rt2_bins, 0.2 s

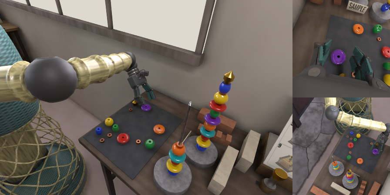R 690 312 67, 59 -30 -75, -45 -89 1, 66. Camera 895 -329 605, -24 75 -61, 94 33 3

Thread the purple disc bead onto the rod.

0 131 126 113 128 128 128 105
